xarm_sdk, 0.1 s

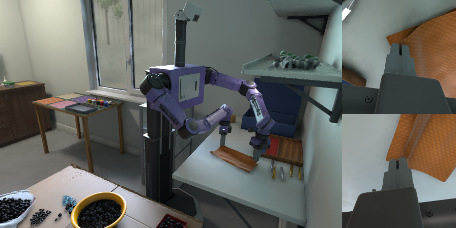R 304 147 45, 5 -6 -100, 41 -91 7, 2. L 530 113 46, -6 -4 -100, -63 -78 7, 2. Base. Camera 842 -967 651, -62 71 -33, 75 67 2
right.set_servo_cartesian([304.3, 147.3, 44.9, 176.0, -1.1, 24.3])
right.set_gripper_position(16)
left.set_servo_cartesian([530.4, 113.0, 45.9, 175.9, 1.3, -39.1])
left.set_gripper_position(16)
base.move(0.0, 0.0, 0.0)

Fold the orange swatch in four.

right.set_servo_cartesian([304.4, 149.7, 28.7, 175.5, -0.6, 28.8])
right.set_gripper_position(35)
left.set_servo_cartesian([531.4, 115.8, 29.7, 175.7, 0.8, -43.6])
left.set_gripper_position(0)
base.move(-0.2, 0.0, 0.0)
